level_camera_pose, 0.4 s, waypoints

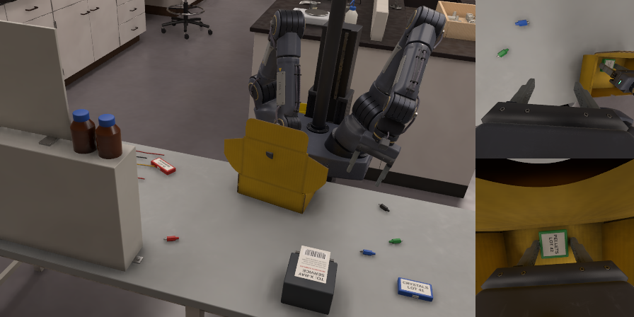R 162 872 1206, -14 95 -28, -90 0 44, 63. L 416 731 1115, -24 97 -3, -87 -20 45, 80. Base. Camera 893, 3 53 85, 100 -5 0
R541718552486595472410500544063 L604683529476597497413480545080 B500500500

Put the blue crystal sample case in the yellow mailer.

R541703551 L608686516483598489402485515080
